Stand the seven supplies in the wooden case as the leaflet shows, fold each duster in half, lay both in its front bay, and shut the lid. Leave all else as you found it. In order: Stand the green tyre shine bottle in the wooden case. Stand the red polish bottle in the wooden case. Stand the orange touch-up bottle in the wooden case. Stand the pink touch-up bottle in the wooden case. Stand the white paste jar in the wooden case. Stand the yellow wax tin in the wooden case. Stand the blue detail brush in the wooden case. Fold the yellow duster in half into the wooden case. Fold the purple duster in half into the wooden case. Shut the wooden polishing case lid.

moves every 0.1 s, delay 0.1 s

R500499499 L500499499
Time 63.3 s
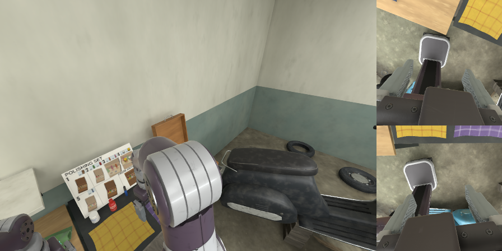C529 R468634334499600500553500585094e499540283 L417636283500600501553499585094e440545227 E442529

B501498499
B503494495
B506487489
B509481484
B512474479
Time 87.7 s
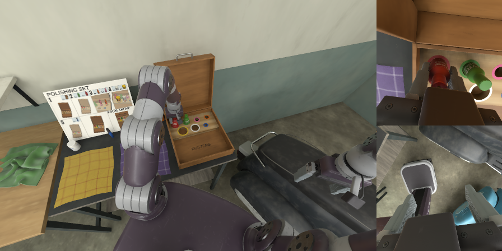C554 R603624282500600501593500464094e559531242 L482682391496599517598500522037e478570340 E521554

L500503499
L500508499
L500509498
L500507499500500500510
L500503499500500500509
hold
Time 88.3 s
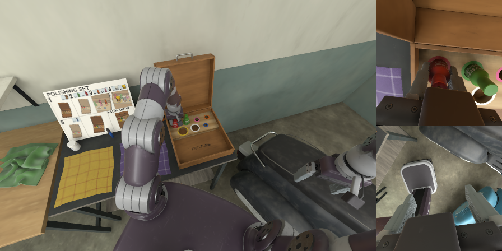C554 R603624282500600501593500464094e559531242 L482686391496599516598500522037e478572341 E521554

hold
L500497499
L500490499
L500482499
L500475500
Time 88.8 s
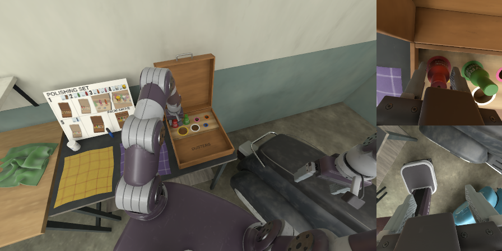C554 R603624282500600500593500464094e559531242 L482683391496599516598500522046e478570340 E521554

L499470499
L498468499501501500500
L497467497501503500500
L496467497501508499500
L495468496501513499500
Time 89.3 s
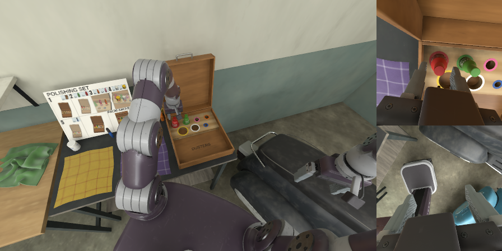C554 R603624282500600500593500464094e559531242 L481670391496598518598500520046e477561335 E521554

L493470495502517499500
L492471495503518499496
L492473495503518498500
L491476495502518498495
L488479495502518499500
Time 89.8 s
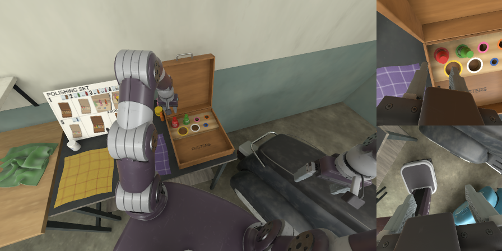C554 R603624282500600500593500464094e559531242 L478654389504597522600498491042e472550326 E521554

L485483496503518499497
L483491499503518499500
L482501503502518498500
L483510507502518498500
L485514508503518499500
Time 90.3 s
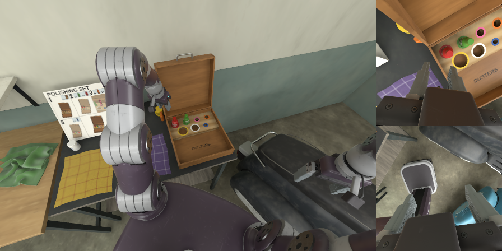C554 R603624282500600501593500464094e559531243 L470648389514596524592496460036e465548323 E521554

L487517508504518499500
L488517509504519499500
L489518510503518499500
L489520510503518499500
L490522511503518498500
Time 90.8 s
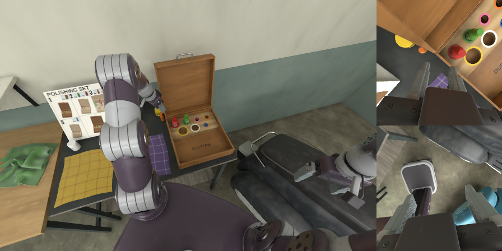C554 R603624282500600501593500464094e559531242 L464657394524595522573497432036e458556330 E521554

L490522511504517499500
L491522512504515499500
L491522512503513499500
L492521512502508499500
L493519510501503500500
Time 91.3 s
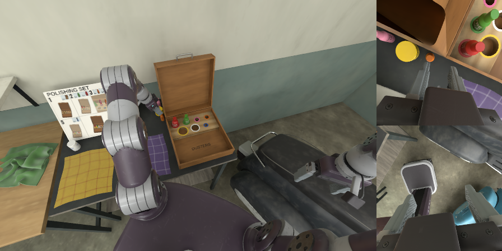C554 R603624282500600501593500464094e559531242 L459669400532593518550499414036e452570339 E521554

L496511506
hold
hold
hold
hold
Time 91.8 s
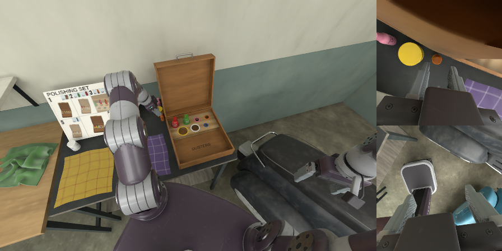C554 R603624282500600501593500464094e559531242 L457675403533593518548500412036e450576342 E521554

hold
L501508503
L502518506
L506525506
L508525505
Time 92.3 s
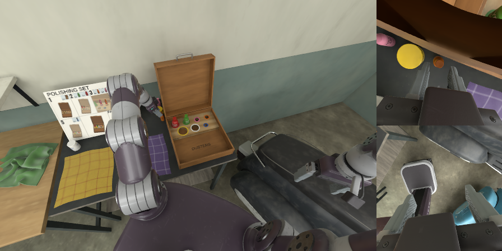C554 R603624282500600501593500464094e559531242 L458681405533593518548499412036e450582345 E521554

L508522503
L507517502
L504509501
hold
hold
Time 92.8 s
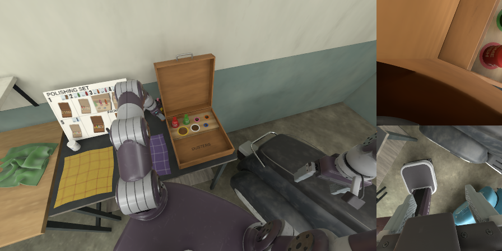C554 R603624282500600501593500464094e559531242 L460689407533593518548500412036e452588347 E521554

L500498499500500500481
hold
hold
hold
L500498498
L496491493
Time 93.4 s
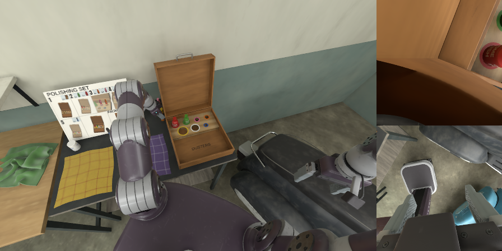C554 R603624282500600500593500464094e559531242 L460689407533593518548500412022e452588347 E521554

L493482488
L495472483500498500500
L501466479500496500500
Re500501500 L512461476500493500500e510454482
L523458477499489500500
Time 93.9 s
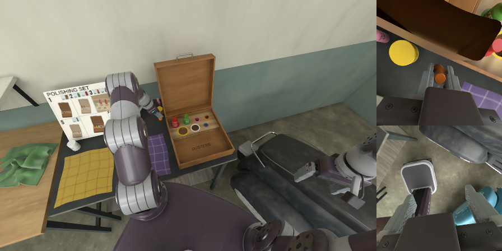C554 R603624282500600500593500464094e559531242 L459677400532593520552501415022e451576342 E521554

L533460480499486500500
L540466484499485500500
L547475491499484500500
L552484498500482500500
L554493505500481500500
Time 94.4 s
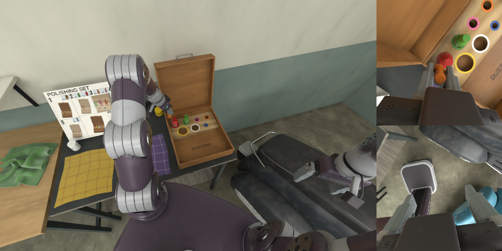C554 R603624282500600500593500464094e559531242 L478661393525593527573500431022e463556331 E521554

L555499510500482500500
L554504513500483500500
L553507514501483499500
L552509515501484499500
L552511516501486500500
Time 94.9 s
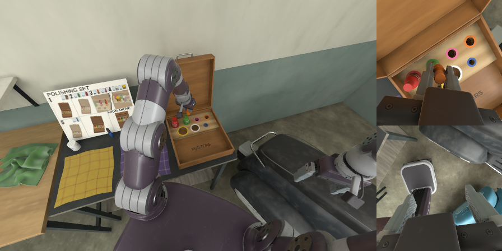C554 R603624282500600500593500464094e558531242 L506663398515593533591500458022e482558332 E521554

L549514517501489500500
L545517516501493500500
L536519513501496499500
L528519511
L518519507
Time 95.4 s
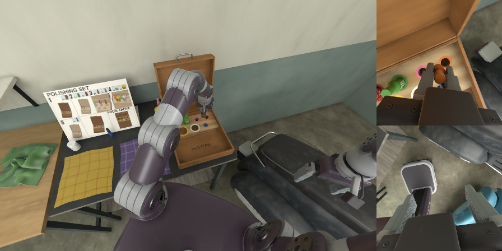C554 R602624282500600501593500464094e558531242 L528672405510593535596500472022e498571337 E521554

L511517504
L504510501
hold
hold
hold
hold
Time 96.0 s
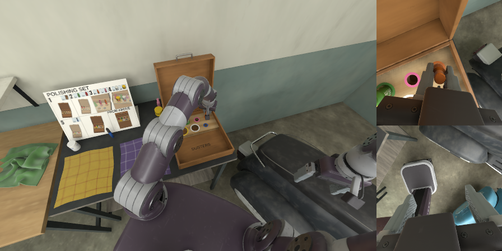C554 R602624282500600501593500464094e558531242 L533677407511593536596500472022e502579339 E521554

hold
L499499500
hold
hold
L499499499
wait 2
L499502497
L499505496
L500507497
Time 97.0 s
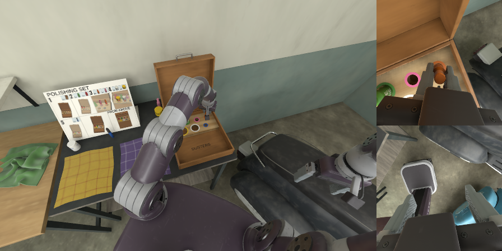C554 R602624282500600501593500464094e558531242 L533678407510593536596500472022e502579339 E521554

L500508498
L500509499
L499509499
L499505499
L499501499
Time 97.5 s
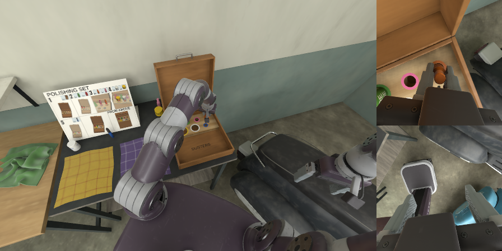C554 R602624282500600501593500464094e558531242 L533683406510593536596500472022e502582340 E521554

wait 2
L500504499
L500509500
L500510500
L500507500500500500510
L500503499
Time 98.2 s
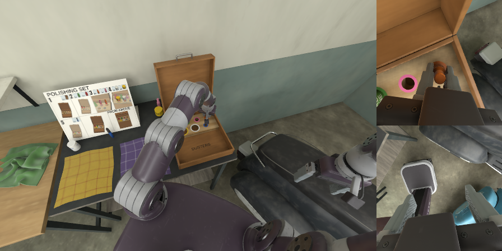C554 R602624282500600501593500464094e558531242 L533686406510593536596500472022e503585341 E521554

hold
hold
L499498499
L499492499
L499484499
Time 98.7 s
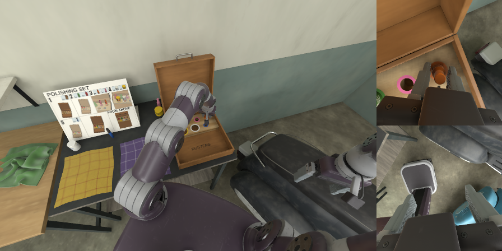C554 R602624282500600501593500464094e558531242 L533687406510593536596500472032e503586341 E521554

L499477500
L499473499
L495468498
L489466495500500500503
L473472489
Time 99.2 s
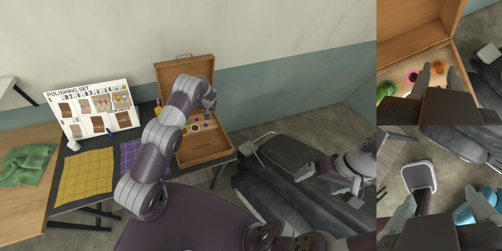C554 R602624282500600500593500464094e558531242 L531672406511593536596500472035e500574337 E521554

L458481483499500500514
L449490480498499501500
L446494482497499502505
L445496484495499502500
L445496485495499501500
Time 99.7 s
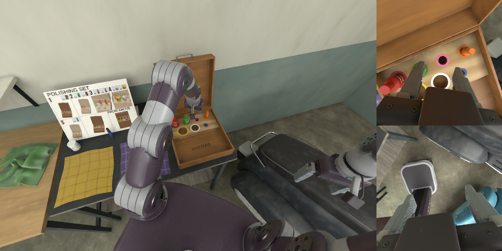C554 R603624282500600501593500464094e558531242 L510666398509594534596500473054e490562334 E521554

L445495486496499500500
L444495487497498500500
L444494489498498499500
L445495490
L445496493500499499500
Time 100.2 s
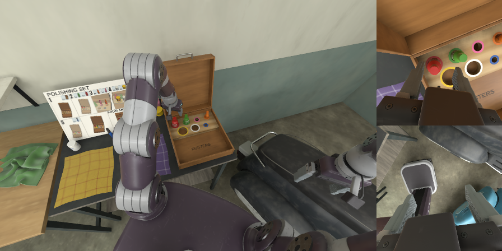C554 R603624282500600501593500464094e559531242 L481664392510595529597498475054e474556332 E521554

L445497497501499498500
L447501507502499498500
L450505519503499499500
L457510531505499500500
L464512540506500501500
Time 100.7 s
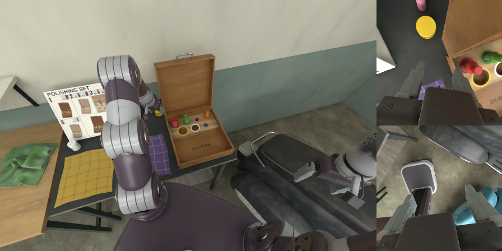C554 R603624282500600501593500464094e559531242 L453665399512593533597496476054e455560334 E521554

L472514546507500502500
L479514549508499502500
L490514550
L501512548504500501500
L510509540
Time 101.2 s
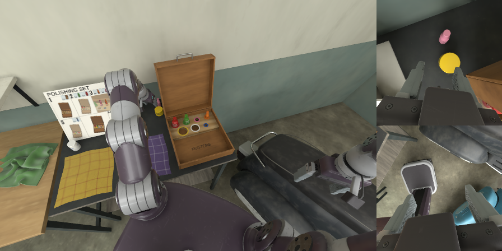C554 R603624282500600501593500464094e559531242 L444672421511591541597499476054e451575343 E521554

L515506529
L512502515
L506499505
hold
hold
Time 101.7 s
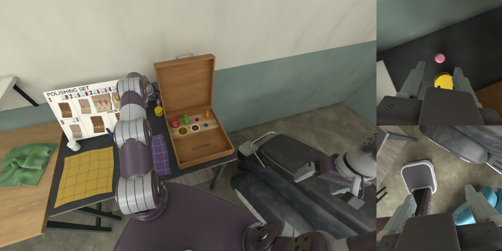C554 R603624282500600501593500464094e559531242 L449674432511590542597500475054e453586349 E521554

hold
hold
L501499499
L502499499
hold
hold
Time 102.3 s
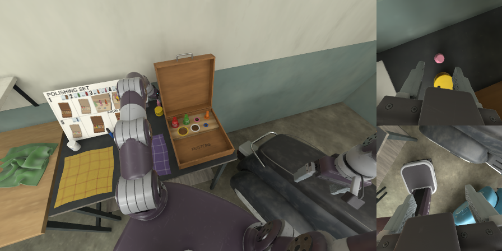C554 R603624282500600500593500464094e559531242 L449675432511590542597500475054e454586349 E521554

L500499499
hold
L500504501
L502512505
L503520510
L503525512
L503524512
